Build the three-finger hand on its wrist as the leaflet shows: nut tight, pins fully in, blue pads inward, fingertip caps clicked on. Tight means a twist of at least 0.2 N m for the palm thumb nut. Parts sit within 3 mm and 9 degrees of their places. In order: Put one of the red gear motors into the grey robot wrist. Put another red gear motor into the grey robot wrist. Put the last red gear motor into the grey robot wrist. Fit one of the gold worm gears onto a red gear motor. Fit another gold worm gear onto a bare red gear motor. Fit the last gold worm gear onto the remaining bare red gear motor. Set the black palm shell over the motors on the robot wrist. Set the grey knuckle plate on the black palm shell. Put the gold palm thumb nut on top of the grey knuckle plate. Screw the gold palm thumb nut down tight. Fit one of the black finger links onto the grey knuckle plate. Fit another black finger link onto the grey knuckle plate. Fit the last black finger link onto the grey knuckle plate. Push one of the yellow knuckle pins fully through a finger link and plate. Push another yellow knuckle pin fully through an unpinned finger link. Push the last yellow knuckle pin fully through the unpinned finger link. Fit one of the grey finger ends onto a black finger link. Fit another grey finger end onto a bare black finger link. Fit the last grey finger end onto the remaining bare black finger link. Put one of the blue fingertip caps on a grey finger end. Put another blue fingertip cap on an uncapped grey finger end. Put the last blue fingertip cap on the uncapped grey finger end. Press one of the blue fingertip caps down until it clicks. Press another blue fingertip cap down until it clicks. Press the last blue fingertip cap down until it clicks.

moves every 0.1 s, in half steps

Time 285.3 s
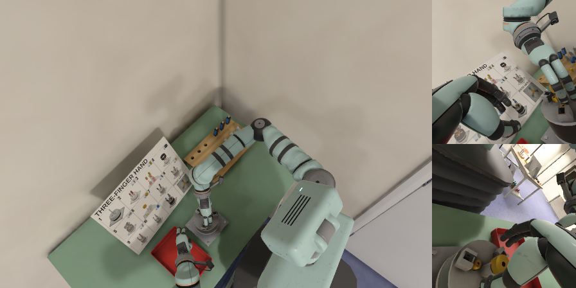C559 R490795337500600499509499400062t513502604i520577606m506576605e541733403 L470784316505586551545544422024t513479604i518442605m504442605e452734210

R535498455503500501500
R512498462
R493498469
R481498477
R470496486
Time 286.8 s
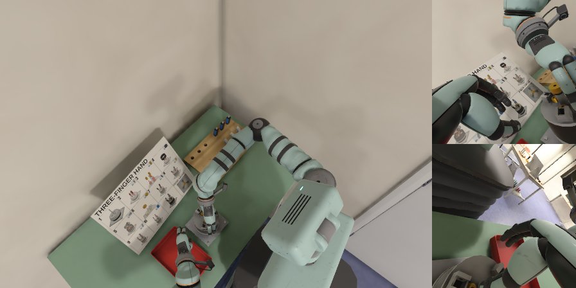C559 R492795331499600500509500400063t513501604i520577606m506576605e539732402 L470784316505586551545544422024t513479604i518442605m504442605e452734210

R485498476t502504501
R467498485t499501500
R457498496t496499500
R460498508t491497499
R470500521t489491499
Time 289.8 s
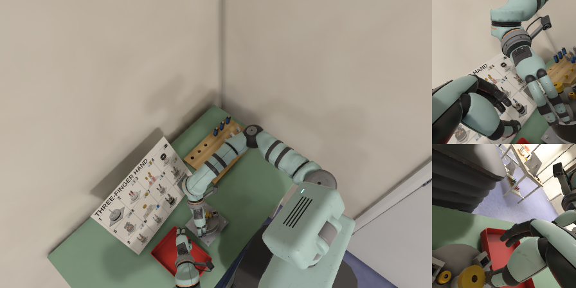C559 R482795330500600500508500400057t513506605i520577606m506576605e533734396 L469784315505586551545544422024t513479604i518442605m504442605e452734210

R515500528t493488498
R539496518t498496499
R550496504t503501500e524490520
R542496492t506504501
R531496481t509507502
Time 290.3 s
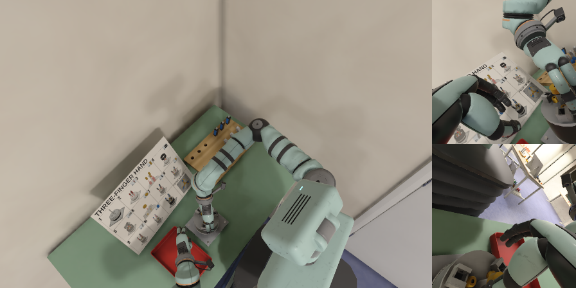C559 R491795333499600500509500400067t511497604i520577606m506576605e539733401 L470784316505586551545544422024t513479604i518442605m504442605e452734210

R509498473t506508501
R485498476t502504500
R467498485t499501500
R459498495t496499500
R460498508t491497500
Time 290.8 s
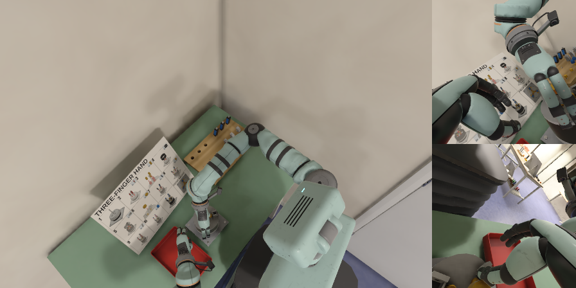C559 R486795328500600500508500400053t522511605i520577606m506576605e535734397 L470784316505586551545544422024t513479604i518442605m504442605e452734210

R467500518t489491499
R480502517t489487499
Rt493488498
R504496502t499497500
Rt503501500
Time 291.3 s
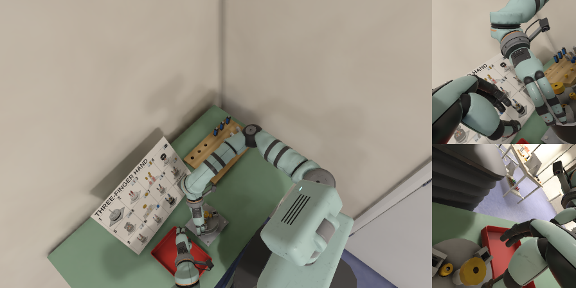C559 R482795330500600500509500400065t509499604i520577606m506576605e533734396 L470784316505586551545544422024t513479604i518442605m504442605e452734210

Rt504503501
hold
hold
hold
R504498502
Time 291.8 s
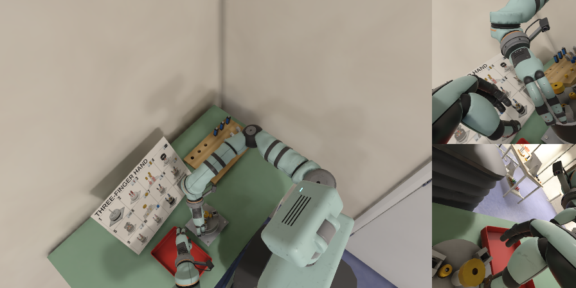C559 R482795330500600500509500400062t513502605i520577606m506576605e533734396 L470784316505586551545544422024t513479604i518442605m504442605e452734210

R504498502
hold
hold
hold
R511498510
R523498519
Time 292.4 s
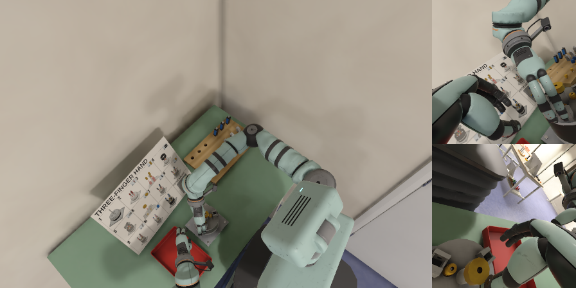C559 R483795332500600500509500400061t511503605i520577606m506576605e534734397 L470784316505586551545544422024t513479604i518442605m504442605e452734210

R536496516
R547496508t504499500
R546498495t508502500
R536496482t510506501
R512496474t506508501e489494493
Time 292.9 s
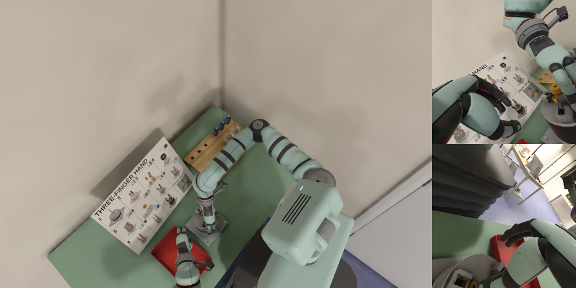C559 R492795331499600500509500400063t514501604i520577606m506576605e540734402 L470784316505586551545544422024t513479604i518442605m504442605e452734210

R487498475t501504501
R466498483t498501500
R456498494t496499500
R459498509t491497500
R469500522t487491499
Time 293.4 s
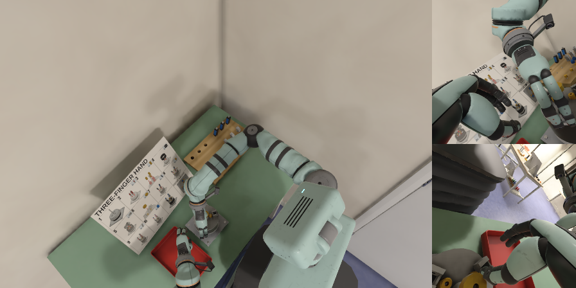C559 R483795329500600500508500400052t516512605i520577606m506576605e534734396 L470784315505586551545544422024t513479604i518442605m504442605e452734210

R492502529t489487499
R517500527t493488498
R537496517t500497500
R548496505t503501500
R544498491t506504501
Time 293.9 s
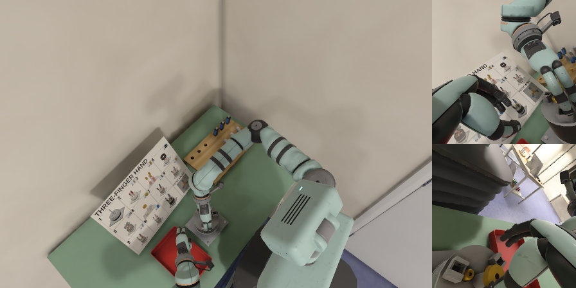C559 R489796334499600500509500400067t508497603i520577606m506576605e539734401 L470784316505586551545544422024t513479604i518442605m504442605e452734210

R532498480t508506501
R509498476t505507501
R485498476t501504501
R467498485t499501500
R457496496
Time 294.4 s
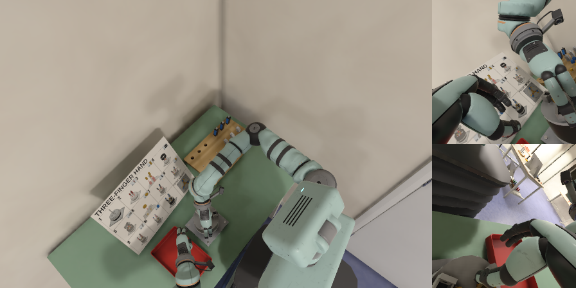C559 R488795328500600500508500400057t524507605i520577606m506576605e536734399 L470784316505586551545544422024t513479604i518442605m504442605e452734210

R458498508t491497500e477500481
R467500518t486491500
R489502528t486486499
R516500530t491487498
R539496518t499496499
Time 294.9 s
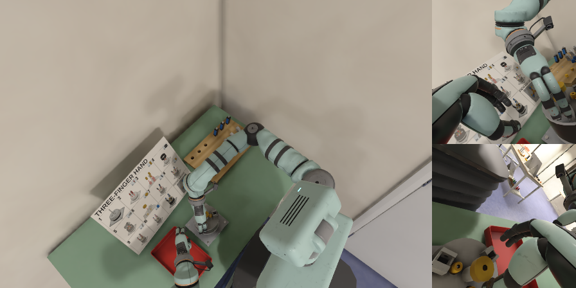C559 R484796333500600500509500400064t508500604i520577606m506576605e535734398 L469785316505586551545544422024t513479604i518442605m504442605e452734210

R550496504t504501500
R544498491
R530498479t508506501
R507498474t505507501
R485498476t502503501
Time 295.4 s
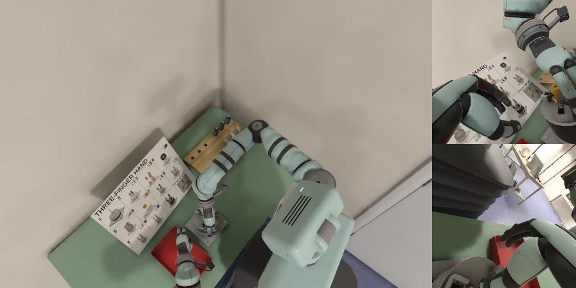C559 R491796330500600500509500400062t515502604i520577606m506576605e539734401 L470784316505586551545544422024t513479604i518442605m504442605e452734210

R467498485t499501500
R457498496
R459498509t491497500
R468500520t489491500
R489502528t486486499
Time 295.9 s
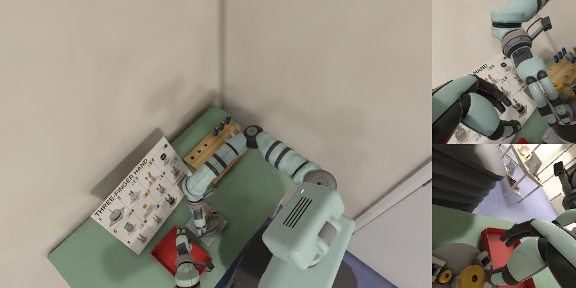C559 R482796330500600500508500400055t514509605i520577606m506576605e533735396 L469784315505586551545544422024t513479604i518442605m504442605e452734210

R515500528t490486498
R538496519t496493499e524490520
R548496505t502500500
R544496491t506503501
R532498480t509506501
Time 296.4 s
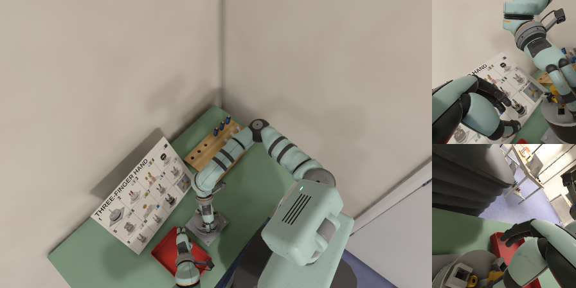C559 R491796333499600500509500400067t511497604i520577606m506576605e539733401 L470784316505586551545544422024t513479604i518442605m504442605e452734210

R507498474t507508501
R484498477t502504501
R467498485t499501500
R459498495t495500500
R459498506t488499500
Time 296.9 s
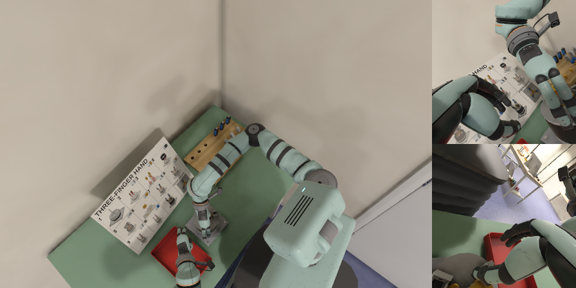C559 R486795328500600500508500400056t529508604i520577606m506577605e535734398 L471784316505586551545544422024t513479604i518442605m504442605e452734210

R464500518t483495500
R482502528t478490500
R504504533t477483500
R523504530t474477498
R535506523t475471497
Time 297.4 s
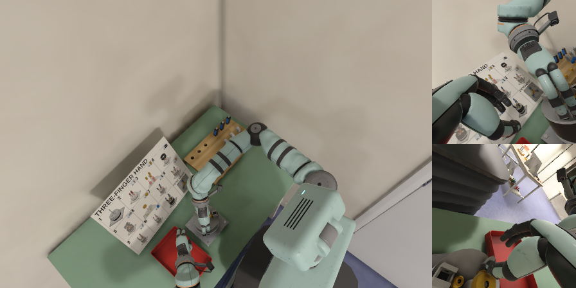C559 R488795331500600500508500400041t514523604i520577606m506576605e537734399 L470784315505586551545544422024t513479604i518442605m504442605e452734210

R535506514t479466495
R526506505t487462494
R516504507t493460493e501494502
Rt500461492e501494502
Rt505463493
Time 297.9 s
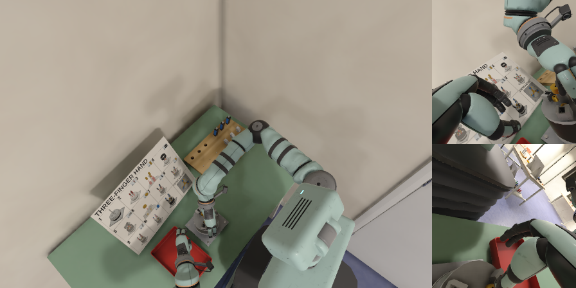C559 R493796329500600500510500400052t495512603i520577606m506576605e539733401 L470784315505586551545544422024t513479604i518442605m504442605e452734210

R501500516t509466494
Rt515468495
Rt517470495
Rt517472495
Rt512477494
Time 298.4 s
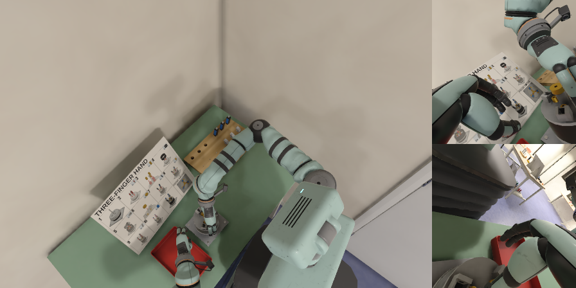C559 R493796332500600500509500400076t514488601i520577606m506577605e540733402 L470784316505586551545544422024t513479604i518442605m504442605e452734210

R500498514t503504501
R500496526t498514504
R496496535t496515504i500496500m500495500
R487498536t497515502
R480498529t499513500i500491500m500490500
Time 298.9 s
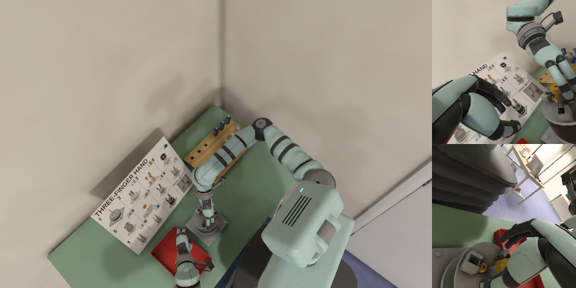C559 R490796340500600500509500400056t513504605i520573606m505572605e543733403 L470784316505586551545544422024t513479604i518442605m504442605e452734210

R478498514t499510500i500490500m500495500
R483498503t500510500i500490500m500495500
R490498499t500503500i500495500m500495500
Rt500503500i500497500m500495500
Rt500500499m500499500
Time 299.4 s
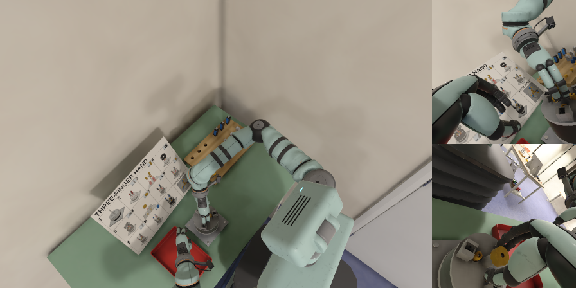C559 R486796341500600500509500400036t513514605i520562606m505563605e540734402 L470784316505586551545544422024t513479604i518442605m504442605e452734210

Rt500508499i499495499m500497499
Rt500502500i500497500m500498500
Rt500506500i500493500m500492500
Rt500509500i500496500m500489500
Rt500510500i500494500m500495500
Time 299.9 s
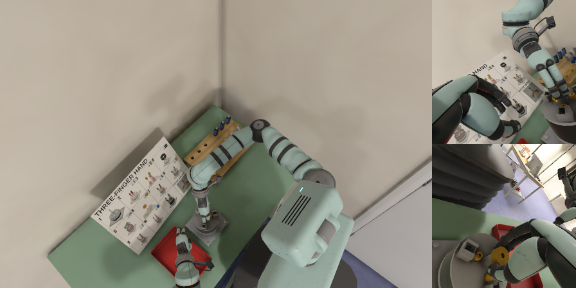C559 R486796340500600500509500400021t513522604i520557606m506556606e541734402 L470784316505586551545544422024t513479604i518442605m504442605e452734210

Rt500504499i499496499m500498499
Rt502517494i498489497m499491496
Rt503530486i497483493m499484492
Rt503524490i498486495m499487494
hold
R500496500t503526489i498485495m500486494
Rt503529486i498483494m500484493
Rt503531485i498482493m500483492
R501496502500502500500
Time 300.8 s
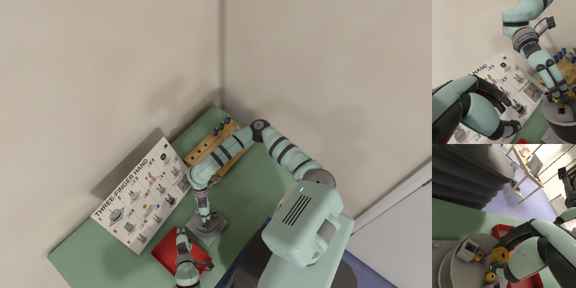C559 R486796341500600500509500400017t513525604i521554605m506556605e540734402 L470784316505586551545544422024t513479604i518442605m504442605e452734210

R501496502500516500500t503530485
R503496501500528500500
R504496502500534500500
R502496503500536500500
R502496503500536500500
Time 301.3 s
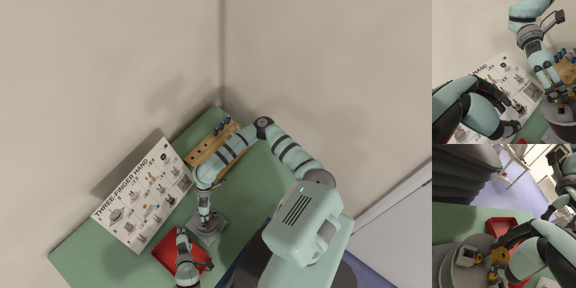C559 R487796341500600500485500401017t510526603i522553605m508557605e544733405 L470784316505586551545544422024t513479604i518442605m504442605e452734210

R502496503500536500500t508530485i495484493m497481491e512478509
R502496503501536502500
R503496505501536502500
R501496506500536500500t510529485
R501496506500536500500
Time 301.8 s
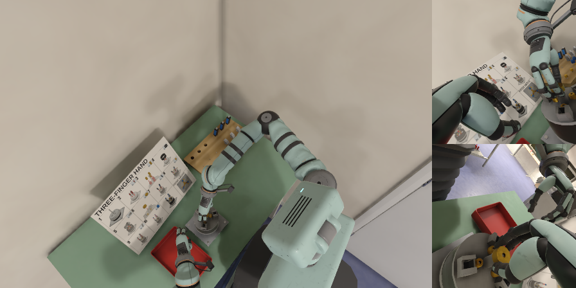C559 R487796341500600500453500412016t509527603i522554605m506557605e548727407 L470784315505586551545544422024t513479604i518442605m504442605e452734210

R503496505500536500500
R503496505500536500500t510528486i495481492
R505496504500536500500
R505496504502536499500
R503496505502536499500
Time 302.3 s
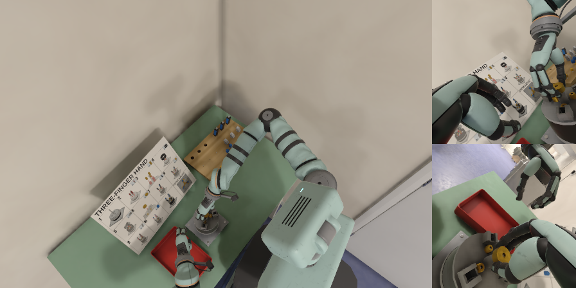C559 R487796340500600500427500432017t510527603i520555605m506557605e549724408 L470784315505586551545544422024t513479604i518442605m504442605e452734210

R503496505501538502500
R504496507501538502500t511529485
R504496507500538500500
R503496505500538500500
R503496505501538502500
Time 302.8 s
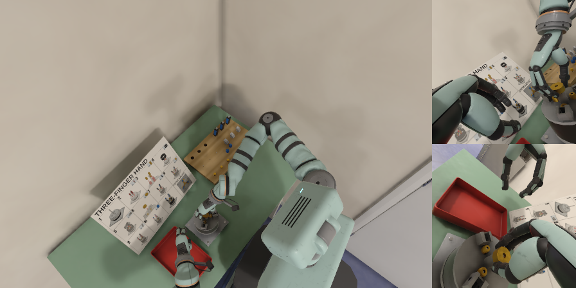C559 R487796340500600500408500460017t509527603i520555605m506558605e550730408 L470784315505586551545544422024t513479604i518442605m504442605e452734210

R504496507503538501500
R507496503500536500500t512529486i498479492
R507496500500530500500
R507496500500524500500
R506496499500518500500t513529485
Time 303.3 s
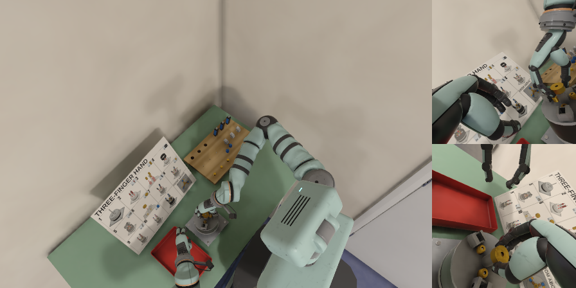C559 R487796341500600500401500488016t509527603i521556605m506556604e548735406 L470784316505586551545544422024t513479604i518442605m504442605e452734210

R507496500502516499500
R507496500
R507496500500504500500t516529485
hold
hold
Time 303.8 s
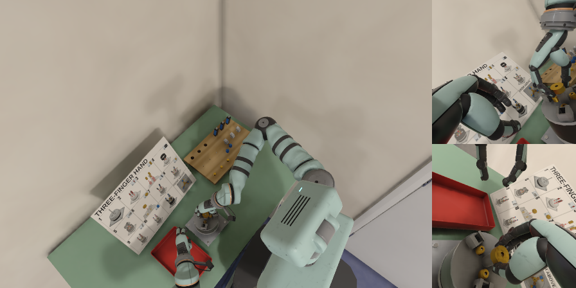C559 R487796341500600500400500494016t508527603i521555605m507556605e547735406 L470784316505586551545544422024t513479604i518442605m504442605e452734210

R503496501t510516495i498489497m498491497
R500496500t499500500i500499500m500499500
Rt500499500i500501500m500501500
Rt501499500i499502500m501502500
Rt502499500i499502500m500502500
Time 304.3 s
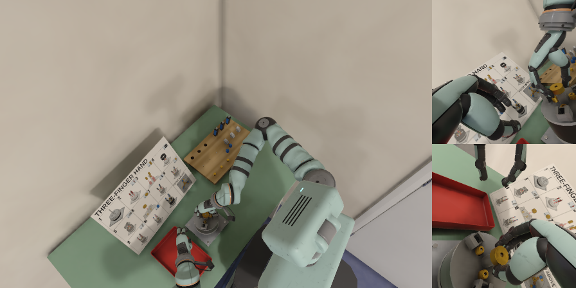C559 R487796341500600500400500494021t507524603i521557605m507558605e546735405 L470784316505586551545544422024t513479604i518442605m504442605e452734210

Rt501498500i500503500m500503500
R502498499500498500500t503492500i500506500m500505500
R502498499500472500500t505491501i499505500m499503500e509482506
R502498499500442500500t504494501i499502500
R503498501500426500500t502499501
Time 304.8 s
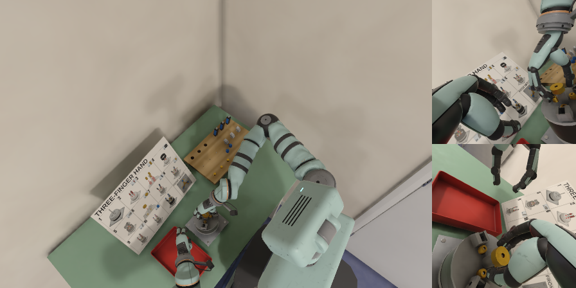C559 R487796340500600501406501466034t512516604i520563605m506562605e548732407 L470784316505586551545544422024t513479604i518442605m504442605e452734210

R504496502500424500500
R503496501500424500500t501501500
R500496500498428501500
R497494499498454501500
R498494501498484501500
